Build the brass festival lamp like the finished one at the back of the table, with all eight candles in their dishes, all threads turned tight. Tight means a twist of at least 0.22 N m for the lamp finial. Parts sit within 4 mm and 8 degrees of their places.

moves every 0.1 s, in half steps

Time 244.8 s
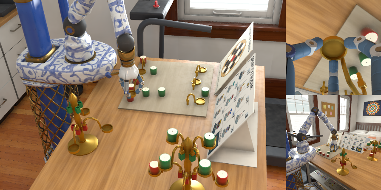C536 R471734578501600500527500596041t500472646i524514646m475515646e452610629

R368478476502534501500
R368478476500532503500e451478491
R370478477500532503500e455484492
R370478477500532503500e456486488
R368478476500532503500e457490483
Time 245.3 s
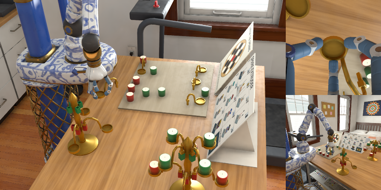C536 R440729573501600500552500586041t500472646i524514646m475515646e437604625

R370480470499534502500e463496475
R372482464500534500500e474504466
R378482448502534501500e485514449
R387486430500536503500e493526432
R402490411500536503500e498540416
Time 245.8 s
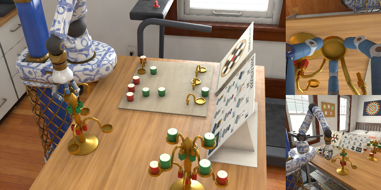C536 R405724560501600500577499563041t500472646i524514646m475515646e430606614

R417494399499534502500e497552408
R429498394499532502500
R442502394499530502500
R469518411499526502500
R497532433497518500500
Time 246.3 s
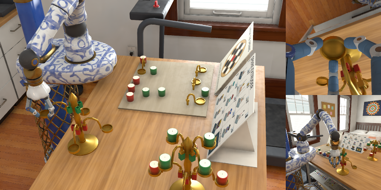C536 R388724536500600501591499541041t500472646i524514646m475515646e428621591

R517534463497510500500
R524528483
R518516497
hold
hold
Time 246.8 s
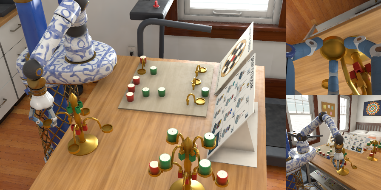C536 R391731529500600501594500535041t500472646i524514646m475515646e429626587

hold
R506504502498504499500e507502501
R512510504497506497500e510502500
R509510505
R503510503498502499500
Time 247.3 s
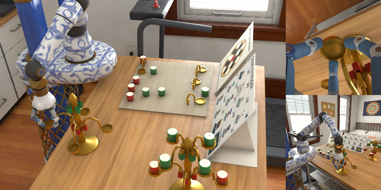C536 R393732530501600499595500532041t500472646i524514646m475515646e431626587

R502508501
R500506500
R500506500
R500506500
hold
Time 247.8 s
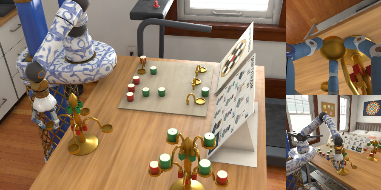C536 R393734530501600499595500532041t500472646i524514646m475515646e431627587

Ri480487490m521484488
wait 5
R500500500
hold
hold
R500506500
R500516500501500498500
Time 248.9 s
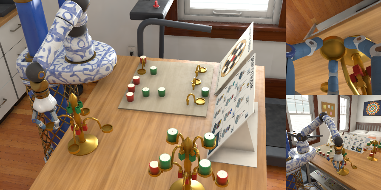C536 R393735530501600499595500532041t500472646i524514646m475514646e431628586

R500520500
R501518498
R499510494500494500500
R499504489500488500500
R499500486500486500500
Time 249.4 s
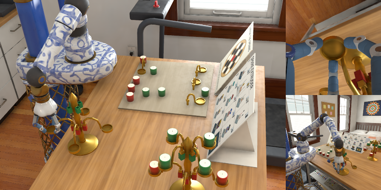C536 R393739529501600499594499535041t500472646i524514646m475514646e430630584

R500498487500488500500
R500498490500492500500
hold
hold
hold
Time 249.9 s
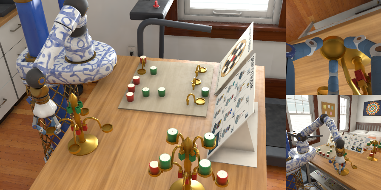C536 R393739527501600500591499542040t500472646i525513646m475514646e429631583

R499500504500506500500
R500500510500510500500
R500500513500512500500
R500500513500512500500t499514495i484491493m516488492
R499500507500508500500t500505498i495497498m506496498
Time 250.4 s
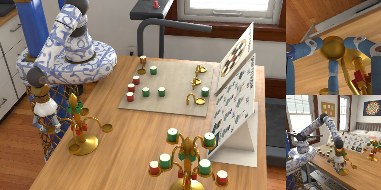C536 R393739529501600500594500534041t500472646i524514646m475514646e430630584

Rt500499500i501500500m500501500
Rt500499500i501500500m499501500
Rt500498500i501500500m499501500
Rt500498500i502501500m498500500
Rt500494500i505503500m496502500
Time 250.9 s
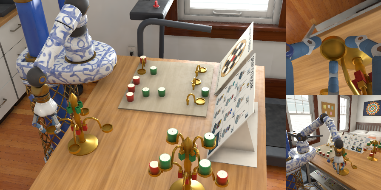C536 R393739529501600500594499533047t500469646i527515646m472516646e430630584

Ri505503500m495502500
Rm497502500
hold
hold
hold
R500476500
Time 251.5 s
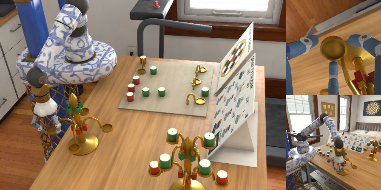C536 R393739529501600500594499533057t500464647i531518646m469518646e430630584

R500452503t500505499i494497499m506497499e506480521
R501430514502504501500t500502500i499500500m501499500e512468533
R505420529502510501500t500503499i496498499m503498499e514456547
R510422564502524501500t500510498i488493497m511493497e516440569
R513434598500536500500t500501500i498499500m502499500e518430592
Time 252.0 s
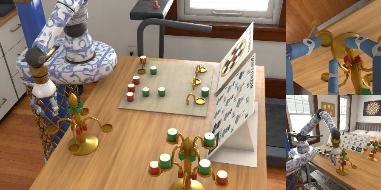C536 R394720539500600500598500522039t500472645i523513645m476514644e433619595

R524444617500542500500t500506499i493496499m507496499e516430608
R535452619503546500500t500495501i506504502m494503502e514436617
R559472612503548500500t500496501m495503502e515452615
R580494601503550500500e521468607
R599514585503548500500e535486590
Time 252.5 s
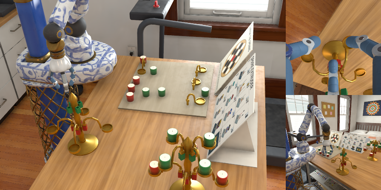C536 R409713567500600499598499479049t500468646i528516646m472516647e437604626

R609526572503544500500e551502574
R613534563503544500500
R615536562503544500500
R615536562501542498500
R615536562500542500500e563534571
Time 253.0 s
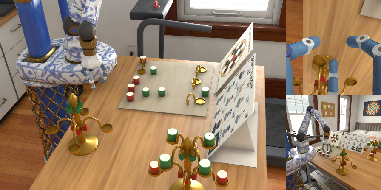C536 R436721583500600500584500446049t500467646i528517646m472516647e452608644

R615538562501542498500e563542574
R615538562501542498500
R610540558500542497500
R603542554500538497500
R577554542500528497500e541546535
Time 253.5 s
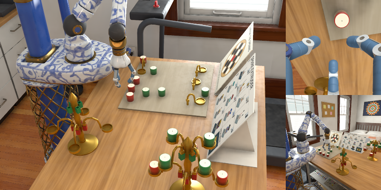C536 R464731598499600500559500419050t500467646i528517646m472516647e466620663

R550564527500518497500e541544510
R524558512501510498500e533532491
R510544503501504498500e521522484
R503524500e512510489
hold
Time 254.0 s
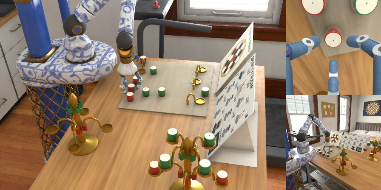C536 R471744602499600500551500414050t500467646i528517646m472516647e474628663

hold
hold
R500514500
R500530500
R500538500
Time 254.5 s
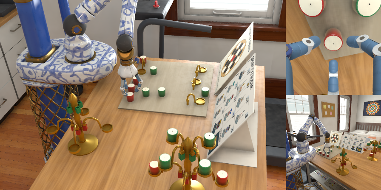C536 R471747602500600500551500414050t500467646i528517646m472516647e475629662

R499540502t500502500i498498500m503498500
R499532502t500504500i496497500m505497500
R500522500t500504500e513518493
R500512500t500504500i496498500m505497500e508512499
Rt500504500i496498500m505497500
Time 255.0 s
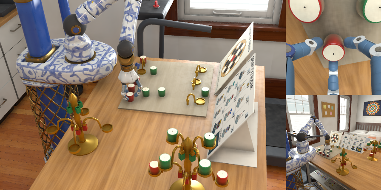C536 R471755602500600500551500414038t500472646i524514646m477513647e479634659

Rt500504500i496498500m505497500
Rt500504500i496498500m505497500
Rt500502500i501500500m501500499
Rt500502499i496497498m505497497
Rt500506497i491495496m509495495
Rt500508497i487493495m512493495
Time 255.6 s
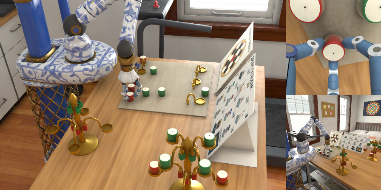C536 R471755602500600500551500414033t500475646i523512646m480512646e479634659

R500496497i488494495
R498482493
R496464486
R491452467
R486448445
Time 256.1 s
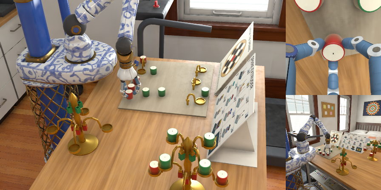C536 R470748599500600500551500414032t500476646i522512646m480511646e476630658

R481442425500502500500e495486462
R478436413e495490455
R474434405500502500500e496492445
R472438401e496496435
R472448395499502502500e496504425
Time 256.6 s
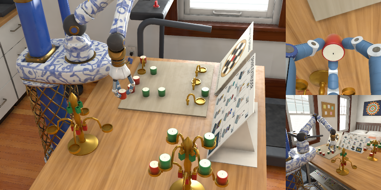C536 R465733578500600501550500414032t500476646i522512646m480511646e475627644

R471462389499502502500e497512415
R471476386e496522407
R469488385498502499500e492530401
R471502389e490536402
R473510396498502499500e486540406
